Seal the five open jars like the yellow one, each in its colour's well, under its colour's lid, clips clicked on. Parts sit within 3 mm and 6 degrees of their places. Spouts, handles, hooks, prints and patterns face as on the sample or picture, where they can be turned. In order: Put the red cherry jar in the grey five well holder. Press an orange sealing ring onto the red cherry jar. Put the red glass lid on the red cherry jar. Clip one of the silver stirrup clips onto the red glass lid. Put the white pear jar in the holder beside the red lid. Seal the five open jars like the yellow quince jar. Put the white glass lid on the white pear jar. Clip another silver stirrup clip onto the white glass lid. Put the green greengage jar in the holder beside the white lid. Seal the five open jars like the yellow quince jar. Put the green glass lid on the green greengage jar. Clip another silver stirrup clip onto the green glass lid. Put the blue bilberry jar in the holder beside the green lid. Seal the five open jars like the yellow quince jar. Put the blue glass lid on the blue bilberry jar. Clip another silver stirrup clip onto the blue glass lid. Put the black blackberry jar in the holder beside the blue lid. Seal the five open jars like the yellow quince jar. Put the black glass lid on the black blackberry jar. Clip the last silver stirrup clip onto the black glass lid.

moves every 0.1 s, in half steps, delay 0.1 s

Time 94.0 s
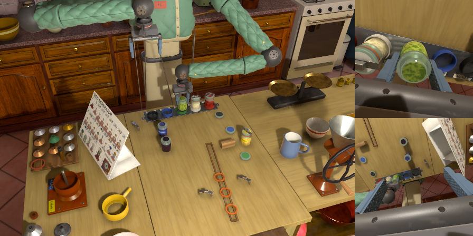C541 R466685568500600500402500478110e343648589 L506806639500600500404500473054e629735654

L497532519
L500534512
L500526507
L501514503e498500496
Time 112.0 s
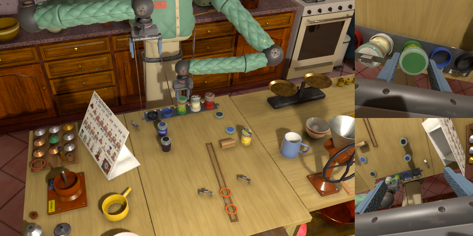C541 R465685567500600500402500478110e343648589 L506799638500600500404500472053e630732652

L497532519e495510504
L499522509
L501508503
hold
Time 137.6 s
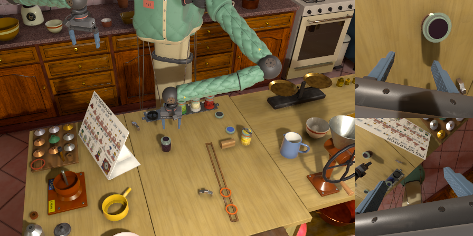C541 R394684590500600500404500527110e296648667 L495801571500600500400500497071e615712595

L578496397500496500500e530466506
L578496399500496500500
L575496401498496500500
L575496401498496500500
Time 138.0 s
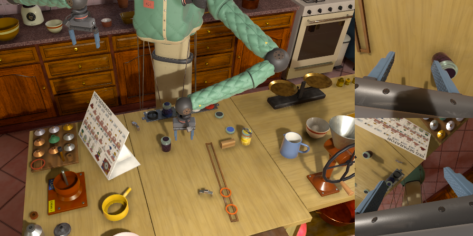C541 R394685590500600500404500527110e296648667 L509801552500600500400500494071e620706597

L578494397500494500500
L576494401e499484492
L576496401498496498500e493486487
L576496399498496498500e489490485
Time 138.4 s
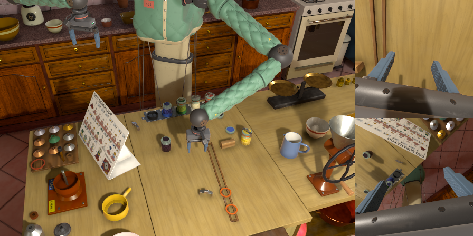C541 R395684590500600500404500527110e296648667 L528801528500600500400500491071e624701598

L578496399498494500500
L578494397
L576494399498496500500
L576502399500496500500
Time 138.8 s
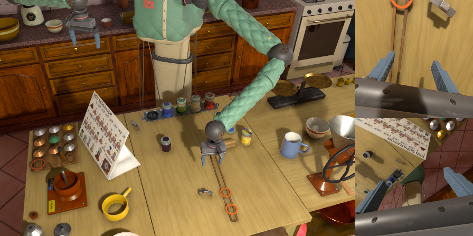C541 R395685590500600500404500527110e296648667 L542801509499600500401500488071e624700597

L573516405500496498500
L553540428498496498500e445526464
L533562454
L516560477
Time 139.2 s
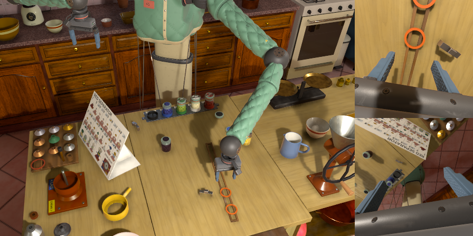C541 R395685590500600500404500527110e296648667 L557809489500600501401500485071e616703591

L504544494
L500518502
L500504504
hold
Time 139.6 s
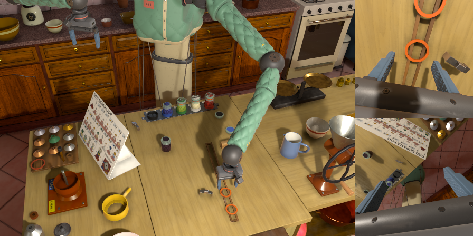C541 R395684590500600500404500527110e296648668 L558815488500600500401500485071e613707591

hold
hold
hold
L496496504
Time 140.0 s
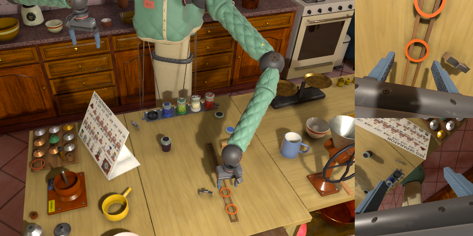C541 R395685590500600500404500527110e296648667 L558815488500600500401500485071e613707591

L492494503
hold
hold
hold
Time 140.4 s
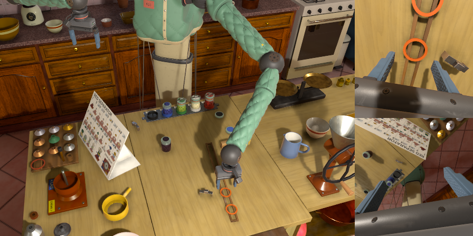C541 R395685590500600500404500527110e296648667 L557815488500600500401500485071e613707591

L498516498
L499536492
L497546492
L500540494500500500500
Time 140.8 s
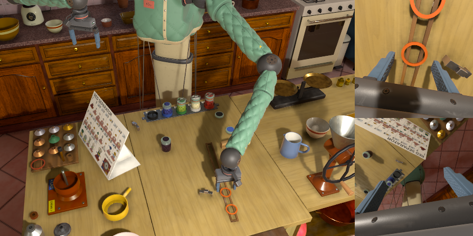C541 R395685590500600500404500527110e296648667 L557822487500600500401500485071e609711590

L498524500
L500502504500500500470
L500494504
L500494504
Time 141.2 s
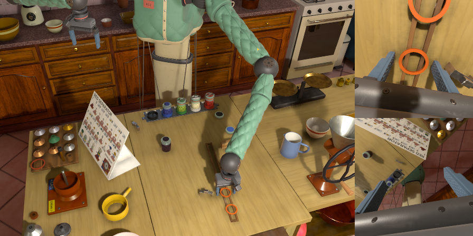C541 R395685590500600500404500527110e296648667 L557825486500600501401500485064e607712589

hold
hold
hold
L498494504
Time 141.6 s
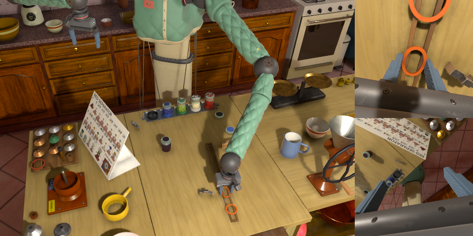C541 R395685590500600500404500527110e296648667 L557825486500600501401500485041e607713589

L495482512e492494493
L488468523
L476460548
L462462577500498500500
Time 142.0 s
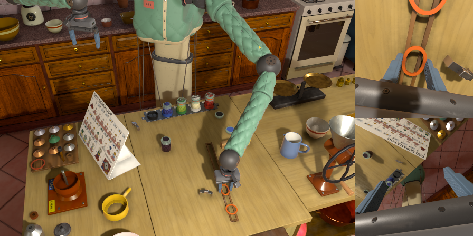C541 R395685590500600500404500527110e296648667 L554820491500600500401500485041e612709591

L450466603500496500500
L444472612e532490522
L441476618500498500500e527490518
L441476618500496500500
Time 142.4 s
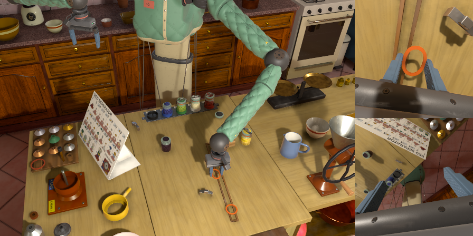C541 R395684590500600500404500527110e296648668 L543815513500600499401500483041e622705597

L441476618
L441478618502496500500
L441476618
L441476618502498500500e504504506
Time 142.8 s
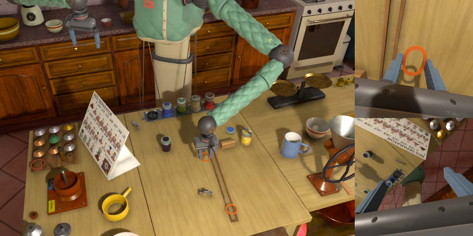C541 R395685590500600500404500527110e296648667 L531810537500600500402500480041e628704603

L441476616502498502500e500506504
L441476614500496502500e498510502
L441476620500496500500
L443476616
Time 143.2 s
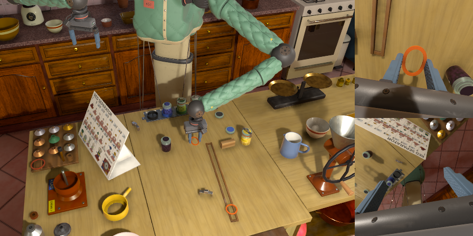C541 R395685590500600500404500527110e296648667 L519806562500600499402500478041e629705605

L441476614502498500500
L441478614502496500500
L441476618e473530490
L443476614500498500500e469532488
